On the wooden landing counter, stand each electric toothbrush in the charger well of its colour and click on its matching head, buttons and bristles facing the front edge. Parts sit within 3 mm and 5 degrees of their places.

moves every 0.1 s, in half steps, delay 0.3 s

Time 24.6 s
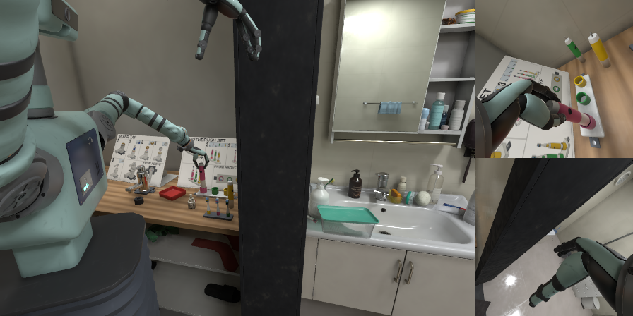C518 R493486365500600500596500528080t513490603i518589604m503590605e462470289 L449599529500600503405500470017t513475604i520445605m506445605e370514504

hold
hold
L500510498
L500520498
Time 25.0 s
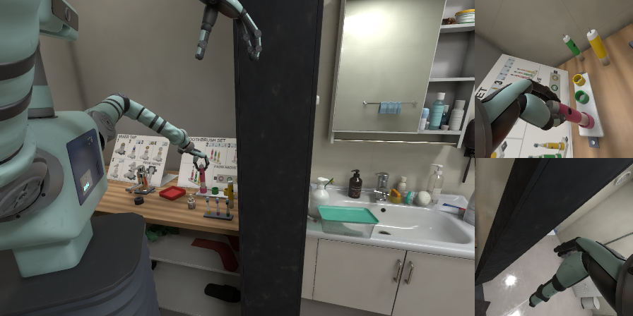C518 R493486365500600500596500528080t513490603i518589604m503590605e462470289 L449601528500600503405500470017t513474604i520445605m506445605e370515504

L498520500
L498514500t500490497i500505499m499506497
L498508498t500497499i500502500m500502499
L500504498t500501500i500499500m500499500
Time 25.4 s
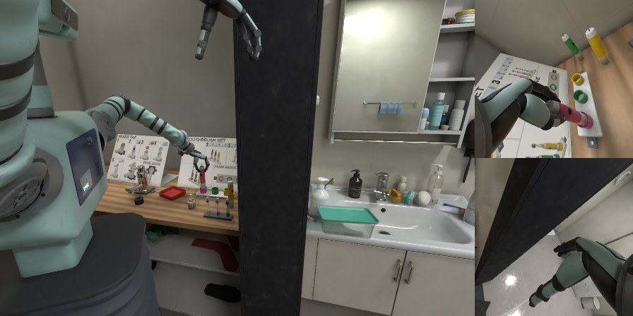C518 R493486365500600500596500528080t513490603i518589604m503590605e462470289 L449604528499600503404500470017t513475604i520445605m506445605e371517505

Lt500501500
Lt500502500i500498500m500498500
Lt500502500i500497500m500497500
Lt500506500i500494500m500494500
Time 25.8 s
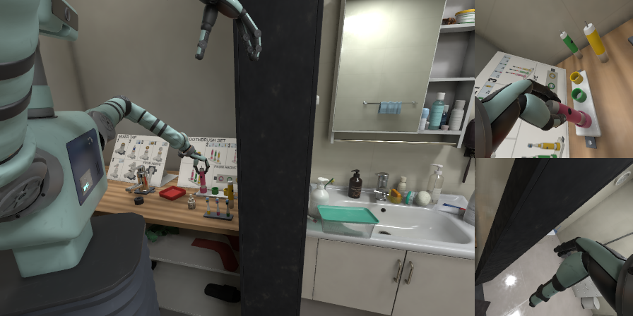C518 R493486365500600500596500528080t513490603i518589604m503590605e462470289 L449605528500600503405500470020t513476604i520444605m505444605e371518505

Lt500508500i500493500m500493500
Li500496500
Li500498500m500498500
L498496498
